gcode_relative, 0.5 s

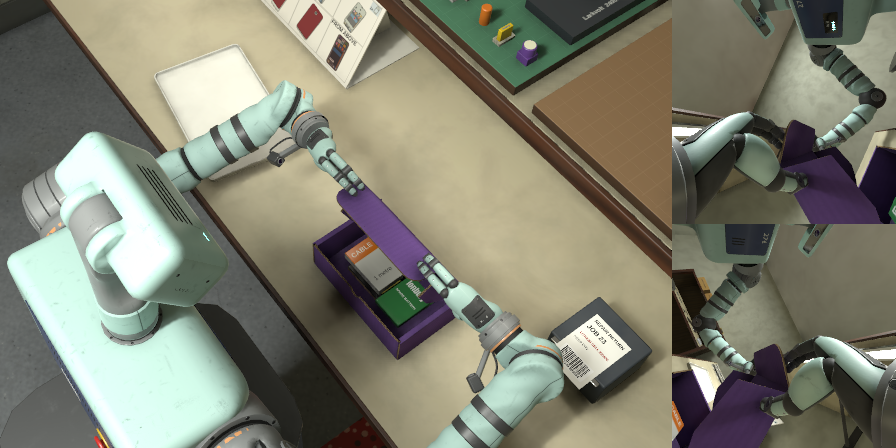R 436 -76 194, 14 89 -43, -32 45 83, 48, tips 12 9 104, 17 70 106, 4 69 105. L 433 122 194, 17 -89 -42, 30 46 -84, 47, tips 12 -9 104, 18 -69 105, 3 -70 105. Base. Camera -35 -471 1312, 31 42 -85, 81 -59 0

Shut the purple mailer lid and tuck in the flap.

T1 G91 G1 X-2.9 Y-0.6 Z-1.9 A-0.1 B-1.5 C0.5 S31.4
T1 M100 (thumb) 0.8 6.1 -0.3
T1 M100 (index) -0.2 -3.4 -1.0
T1 M100 (middle) 0.0 -2.8 -1.0
T2 G91 G1 X-3.0 Y-0.4 Z-2.1 A0.4 B-1.3 C-0.6 S47.4
